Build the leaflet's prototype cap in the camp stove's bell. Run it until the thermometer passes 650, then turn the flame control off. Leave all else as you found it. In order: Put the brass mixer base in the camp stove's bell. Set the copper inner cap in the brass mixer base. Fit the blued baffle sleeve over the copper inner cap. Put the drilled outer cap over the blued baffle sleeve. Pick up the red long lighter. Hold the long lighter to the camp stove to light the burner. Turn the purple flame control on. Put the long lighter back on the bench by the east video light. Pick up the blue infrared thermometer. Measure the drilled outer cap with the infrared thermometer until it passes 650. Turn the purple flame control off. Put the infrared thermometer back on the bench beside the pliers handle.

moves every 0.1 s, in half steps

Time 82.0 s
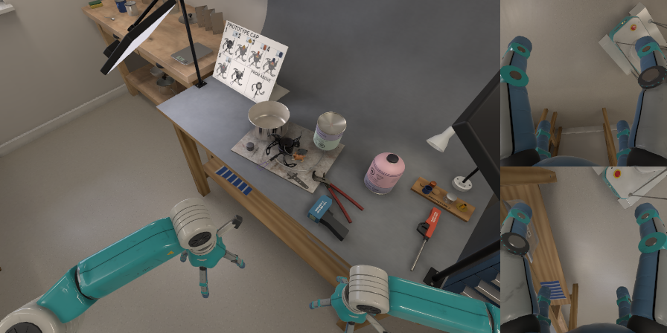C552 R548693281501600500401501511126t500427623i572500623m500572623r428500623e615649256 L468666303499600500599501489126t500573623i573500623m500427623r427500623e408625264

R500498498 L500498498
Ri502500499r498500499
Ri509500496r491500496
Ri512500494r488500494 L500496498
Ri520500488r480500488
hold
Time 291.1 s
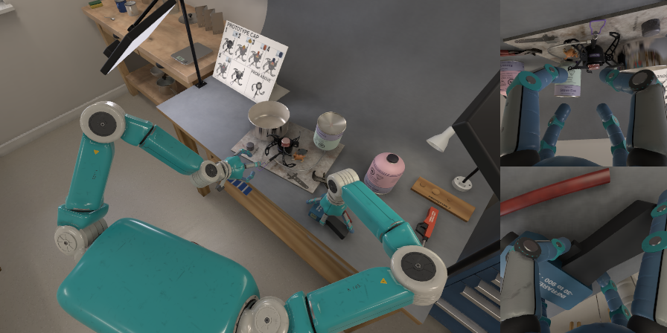C552 R558717358500600500434500425041t500472622i589500614m500527623r416500618e577647289 L490689395562554557422553534050t500532623i532500623m500468623r469500623e404610371

Rt500509497i498500501m500486495
Rt500501500i499500500m500499500
Rt500499500i499500500m500501500
Rt500498500i502500499m500502500
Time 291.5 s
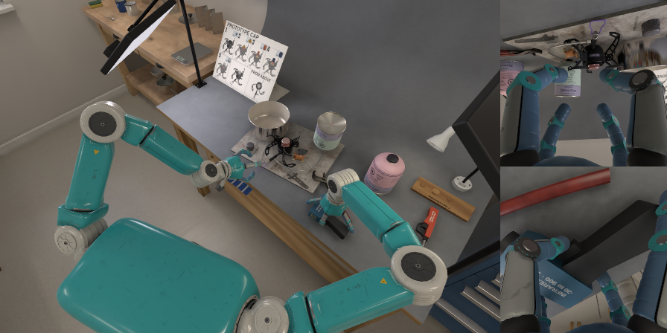C552 R558717358500600500434500425046t500470623i589500614m500530624r416500618e577647289 L490689395562554557422553534050t500532623i532500623m500468623r469500623e404610371

Rt500497499i500500501m500502499
Rt500494499i501500500m500506499r497500498
Rt500491500i502500498m500509499r494500496
Rt500493501i504500497r492500494
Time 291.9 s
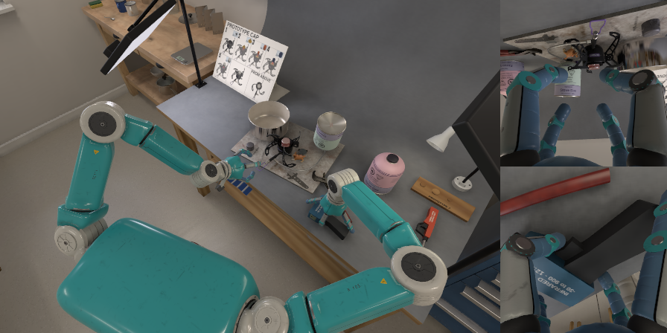C552 R558717358500600501434500425058t500464622i591500613m500535623r413500616e577647289 L490689395562554557422553534050t500532623i532500623m500468623r469500623e404610371

Rt500498501i505500496m500504500r493500494
Rr494500495
R499490498t500501500i502500498r494500495
R499470498i501500499r494500495
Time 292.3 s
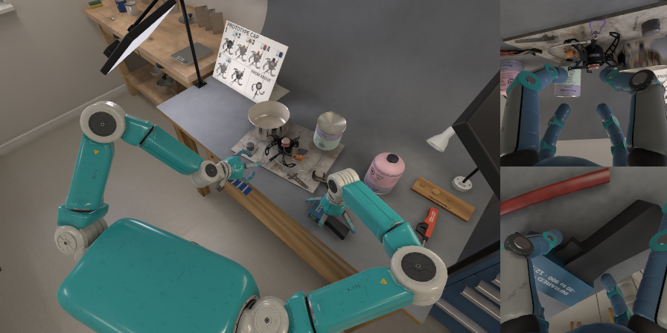C552 R558716358500600500434500425064t500461623i595500609m500539623r408500612e577647289 L490689395562554557422553534050t500532623i532500623m500468623r469500623e404610371

R498448497r497500497
R497434492i502500498r498500498
R492432481
R485436467
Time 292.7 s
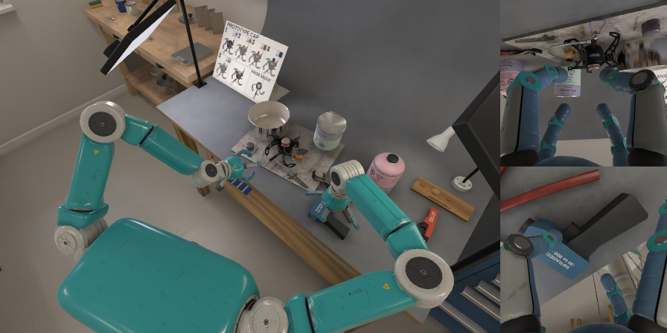C552 R557704356500600501434501425064t500461623i594500610m500539623r404500609e576643286 L490689395562554557422553534050t500532623i532500623m500468623r469500623e404610371

R481444453i503500497
R478448445
R477454448e497480456
R481462457
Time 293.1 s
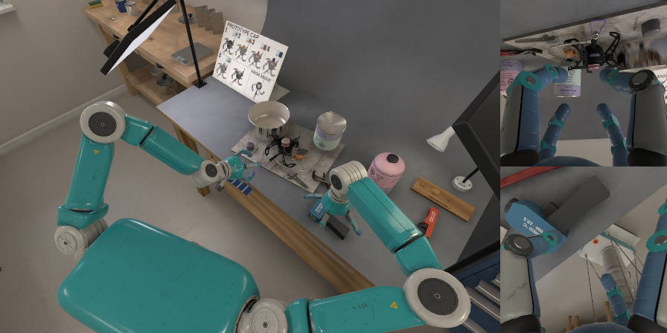C552 R553693346500600501434501425064t500461623i594500610m500539623r404500609e576639276 L490689395562554557422553534050t500532623i532500623m500468623r469500623e404610371

R487472470
R494486484
hold
hold
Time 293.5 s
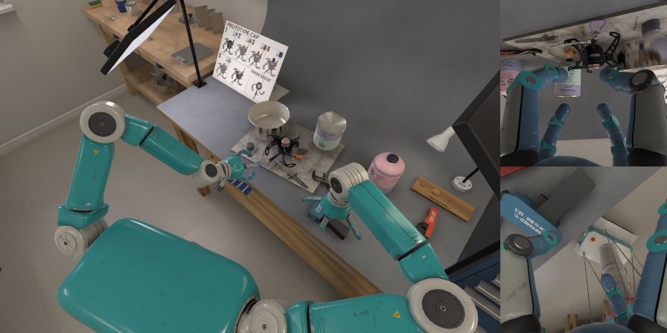C552 R551689342500600501434501425064t500461623i594500610m500539623r404500609e576638273 L490689395562554557422553534050t500532623i532500623m500468623r469500623e404610371

hold
hold
hold
hold
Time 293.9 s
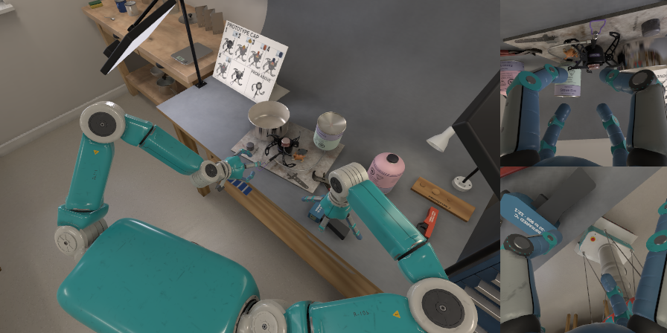C552 R551689342500600501434500425064t500461623i594500610m500539623r404500609e576638273 L490689395562554557422553534050t500532623i532500623m500468623r469500623e404610371

hold
hold
hold
hold
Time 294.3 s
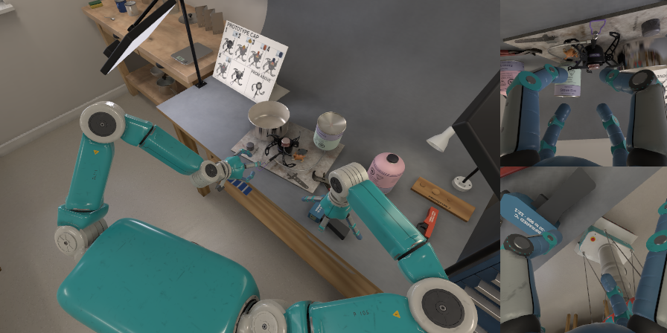C552 R551689342500600501434500425064t500461623i594500610m500539623r404500609e576638273 L490689395562554557422553534050t500532623i532500623m500468623r469500623e404610371

hold
hold
hold
hold
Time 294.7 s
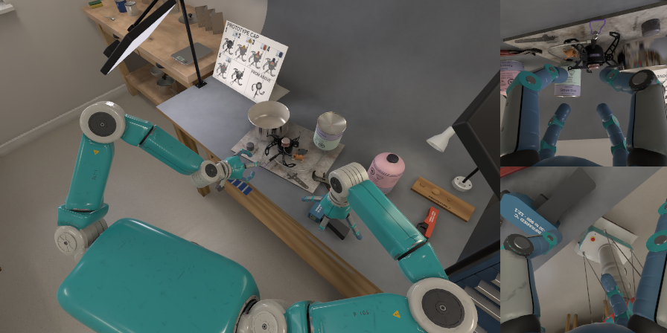C552 R551689342500600501434500425064t500461623i594500610m500539623r404500609e576638273 L490689395562554557422553534050t500532623i532500623m500468623r469500623e404610371

done
